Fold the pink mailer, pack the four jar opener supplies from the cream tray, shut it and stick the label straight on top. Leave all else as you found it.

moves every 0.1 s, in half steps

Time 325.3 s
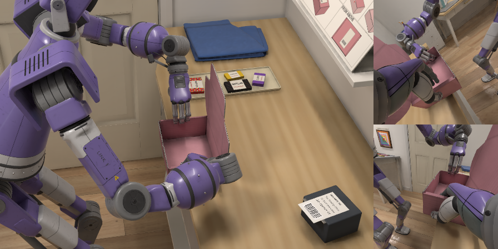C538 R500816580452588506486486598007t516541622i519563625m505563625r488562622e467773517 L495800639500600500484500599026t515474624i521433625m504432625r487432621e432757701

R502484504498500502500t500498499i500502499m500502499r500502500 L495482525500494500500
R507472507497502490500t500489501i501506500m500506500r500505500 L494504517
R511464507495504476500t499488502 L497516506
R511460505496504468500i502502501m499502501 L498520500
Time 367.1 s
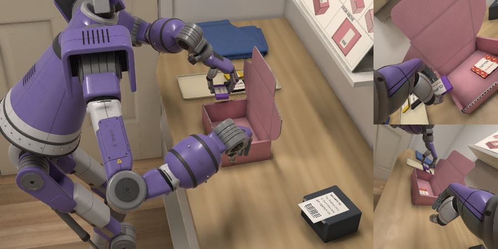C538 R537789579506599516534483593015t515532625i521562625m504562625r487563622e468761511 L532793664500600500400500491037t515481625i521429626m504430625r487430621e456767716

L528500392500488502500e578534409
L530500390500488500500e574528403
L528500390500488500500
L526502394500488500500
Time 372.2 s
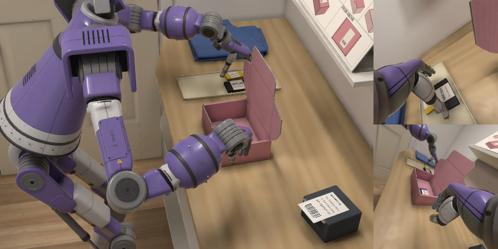C538 R537789579506599516534483593015t515532625i521562625m504562625r487563622e468761511 L549805710500600500403500477096t515512623i521395624m504394625r487393622e453759725

hold
L500504500
L500524498
L500544498
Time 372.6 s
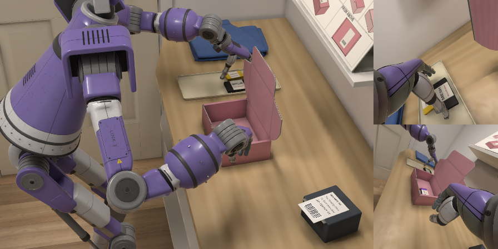C538 R538789579506599516534483593015t515532625i521562625m504562625r487563622e468761511 L549808710500600500403500477096t515512623i521395624m504394625r487393622e452760724

L500548498
L500542498
L500534498
L500528498
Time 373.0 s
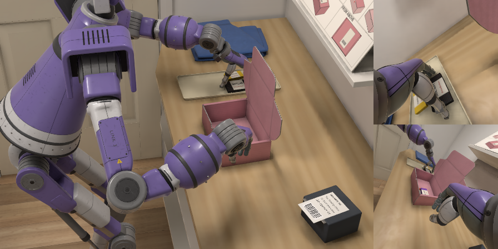C538 R538789579506599516534483593015t515532625i521562625m504562625r487563622e468761511 L549816710500600500403500477096t515512623i521395624m504394625r487393622e452763722

L498516500
hold
L500502500
Lt500496501i500503501m500503500r500503500
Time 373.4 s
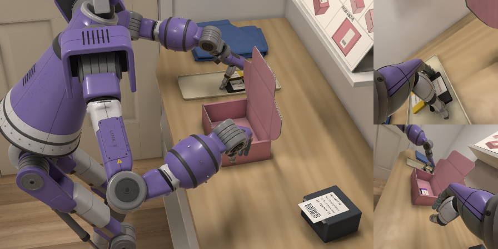C538 R537789579506599516534483593015t515532625i521562625m504562625r487563622e468761511 L549818710500600500403500477096t515512623i521395624m504394625r487393622e452764721

Lt500490501i500508501m500509500r500508500
Lt500486501i500512501m500512500r500511500
Li500510500m500513501r500511500
Lt500496503i500501501m500498501r501500500
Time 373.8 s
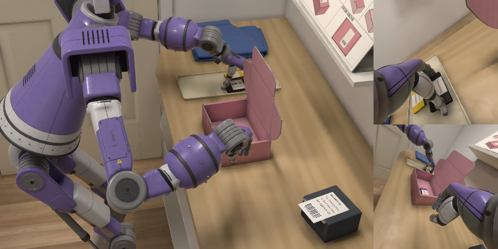C538 R538789579506599516534483593015t515532625i521562625m504562625r487563622e468761511 L549818710500600500403500477088t515506624i521403625m504403625r487403622e452764721

Lt500489503i500503502m500497501r500501500
L498500500t499482502i500507502m500499500r500502500
L500492500t499484502i500509502m500502500r500502500
L500478502i500511502m500504500r500504501e503486510
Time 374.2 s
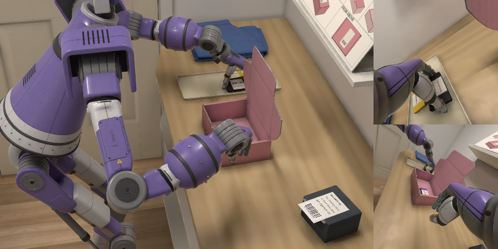C538 R538789579506599516534483593015t515532625i521562625m504562625r487563622e468761511 L549816709500600500403500477086t515502626i521401626m504401625r487401621e452764721

L502460502e504480516
L500452500
L500468498t500486502r501503500
L500486500
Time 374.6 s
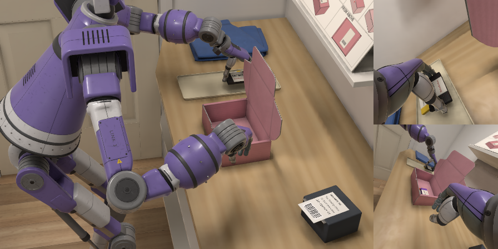C538 R537789579506599516534483593015t515532625i521562625m504562625r487563622e468761511 L549809709500600500403500477086t515503625i521402626m504402626r488402622e452760724

hold
hold
L476482468
L452464435
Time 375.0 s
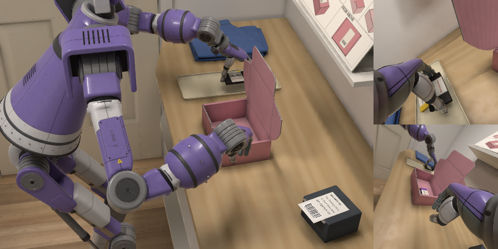C538 R538789579506599516534483593015t515532625i521562625m504562625r487563622e468761511 L546806705500600500403500477086t515503625i521402626m504402625r488402621e451760724

L443456420
L440456418r500504501
L445458420500498502500
L453462419
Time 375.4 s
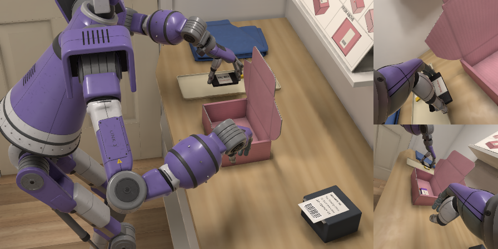C538 R538789579506599516534483593015t515532625i521562625m504562625r487563622e468761511 L535798690500600500403501476086t515503625i521402626m504402626r488402622e447762724

L468470413
L488478409
L509488402i499509501m501502500r500503500
L527496398e570530430
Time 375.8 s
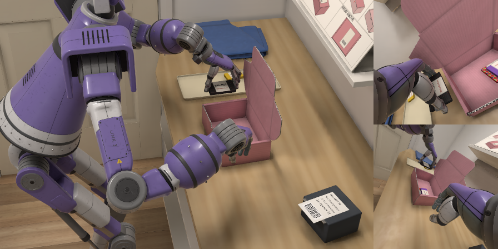C538 R537789579506599516534483593015t515532625i521562625m504562625r487563622e468761511 L532793671500600500403500476086t515503625i521403626m504402626r487402622e455768715

L535500397e572524423
L533504404e564520424
L527518420e543518437
L520534441e521516453
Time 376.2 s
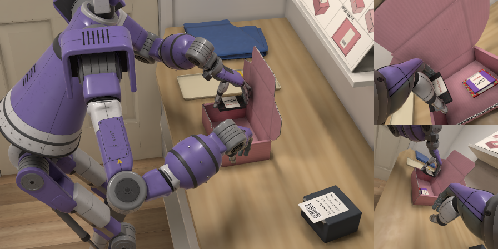C538 R538789579506599516534483593015t515532625i521562625m504562625r487563622e468761511 L539796649499600500403500476086t515503625i521403626m504402625r487402622e469773699

L511554469e495516474
L504570485t501486501m500502500r500504501e479518488
L502574496e473516497
L500572500e476514499
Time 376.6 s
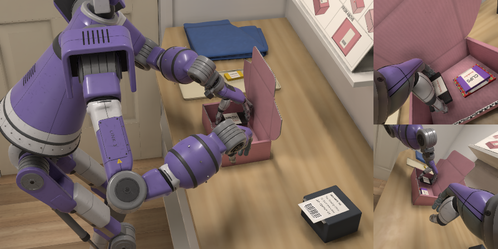C538 R538789579506599516534483593015t515532625i521562625m504562625r487563622e468761511 L540810646499600500403499476086t516503625i521403626m504402625r487403622e467776695

L500558502e480510500
L498542500t499490502i500507501r500502500e486508500
L500520500500498498500t500497501i500502501m500501500r500501500e492504501
L498508500t501500500i500499500m500499500r500499500
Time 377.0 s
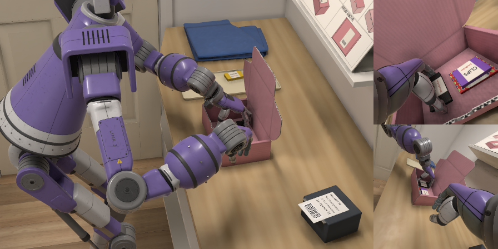C538 R537789579506599516534483593015t515532625i521562625m504562625r487563622e468761511 L540818646500600500403500475088t516505625i521402626m504402625r487403622e464778695

Lt500501500i500499500m500498500r500498500
Li500498500m500497500r500498500
Lt500501500i500498500m500497500r500497500
Lt500504499i500496499m500493500r500494500
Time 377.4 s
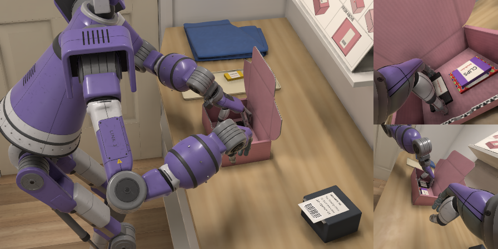C538 R538789579506599516534483593015t515532625i521562625m504562625r487563622e468761511 L540818646500600500403500475093t516506625i521399626m504399625r487399622e464778695

Lt500505499i500496499m500493500r500494500
Lt499504499m500494500
Lt499503499m500496499
Li500498499
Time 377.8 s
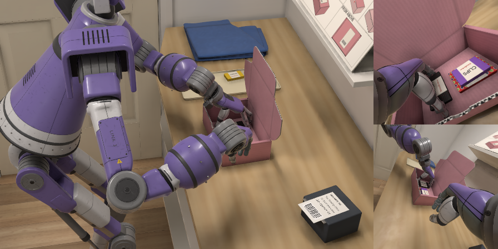C538 R538789579506599516534483593015t515532625i521562625m504562625r487563622e468761511 L540818646500600500403500475096t515511623i521396625m504393625r487394622e464778695

Lr500499500
Lm500499500
hold
Li500496499
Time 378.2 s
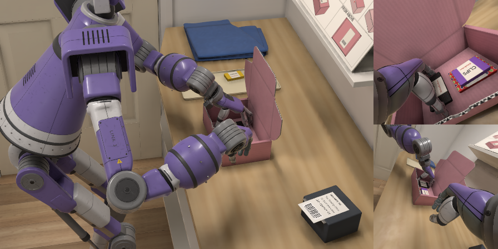C538 R538789579506599516534483593015t515532625i521562625m504562625r487563622e468761511 L540818646500600500403500475096t515512623i521398625m504392625r487393622e464778695

Lm500501500
hold
L502496500
L500476500m500501500
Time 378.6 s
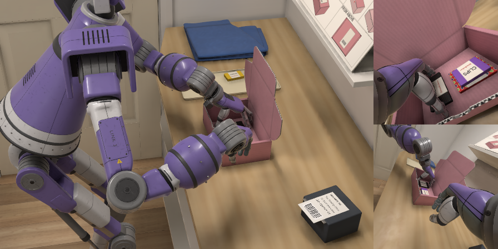C538 R538789579506599516534483593015t515532625i521562625m504562625r487563622e468761511 L540817646500600500403500475096t515512623i521395625m504393625r487393622e464778695

L500452500
L500430500m500501500
L500416502
L495420513
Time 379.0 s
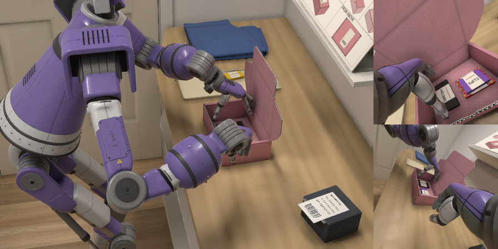C538 R538789579506599516534483593015t515532625i521562625m504562625r487563622e468761511 L540801647501600500403501475096t515512623i521395625m504394625r487393622e467776695

L491434529t500498501i500503501m500503500r501503500e513480525
L482456556500498500500t500492501i500509501m500509500r501508500e491480547
L475478579t500488501i500512500m500513500r500511500e465482562
L470492594500496502500t500490501i500506500m500501500r500506499e446480571
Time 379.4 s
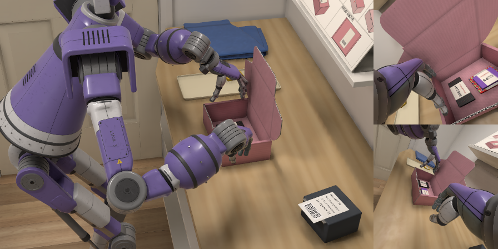C538 R538789579506599516534483593015t515532625i521562625m504562625r487563622e468761511 L536793660501600500403501474083t515504624i521407625m504404625r488403622e465772704

L469498598500496502500t500494501i500498500m500499500r500505500e438474573
L473502598500496500500t500505499i500502500m500503500r500501500e436470572
L483504597500496500500t500502498r500504500
L498508591500496500500t500499499m500505500
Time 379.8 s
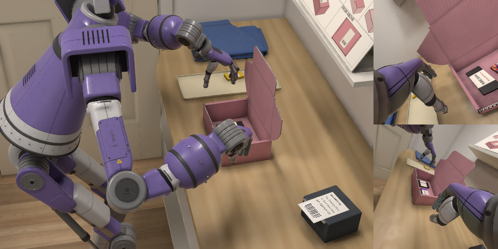C538 R537789579506598516534483593015t515532625i521562625m504562625r487563622e468761511 L531794681500600500404500471080t515502625i521409626m504406625r488407622e452766719

L512514591500496500500m500503500
L524520584500496500500t500499500m500501500
L532522583t500492501i500504500m500503500
L533522581500496500500t500498500i501500500m500501500
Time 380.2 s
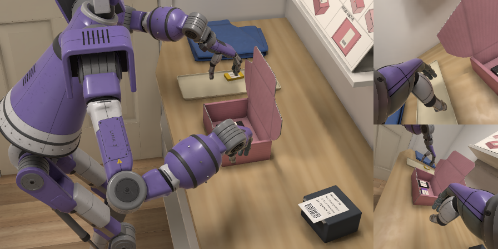C538 R538789579506599516534483593015t515532625i521562625m504562625r487563622e468761511 L536798699500600500405500469071t515496625i521411625m504409625r488408622e446760726

L536520583t500495500i500502500m500502500
L533522581500496500500t500502499i500498500m500499500
L533522581
L536522583502496498500
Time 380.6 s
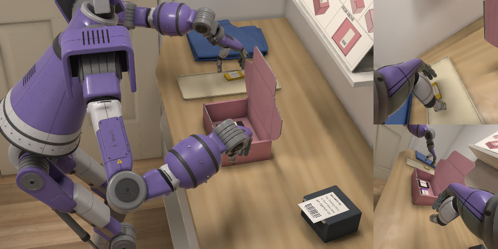C538 R538789579506599516534483593015t515532625i521562625m504562625r487563622e468761511 L544803717499600499406499467073t515497624i521409626m504409625r488408622e447758727

L531520575502496498500
L520512550
hold
hold
